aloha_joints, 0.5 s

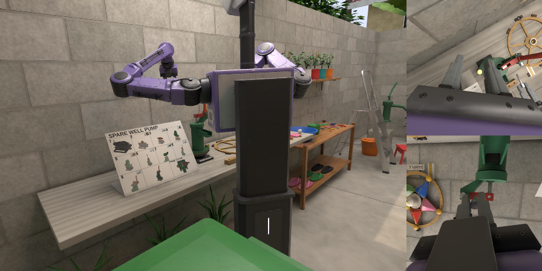R joints 127 -4 64 132 -110 -93 -33, 376 93 1080, 83 32 -46, -45 87 -22, 16. L joints 122 80 93 121 -48 -112 -109, 461 311 1260, 50 -7 -86, -14 -99 0, 40. Torso joints 822. Base. Camera -929 364 1282, 96 -16 -23, -17 -98 -5
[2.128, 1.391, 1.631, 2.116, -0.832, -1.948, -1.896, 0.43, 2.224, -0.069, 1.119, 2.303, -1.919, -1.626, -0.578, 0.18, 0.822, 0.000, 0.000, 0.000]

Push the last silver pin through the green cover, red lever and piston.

[2.127, 1.392, 1.631, 2.118, -0.833, -1.946, -1.897, 0.43, 2.095, -0.145, 0.984, 2.217, -2.326, -1.667, -0.273, 0.00, 0.822, 0.000, 0.000, 0.000]
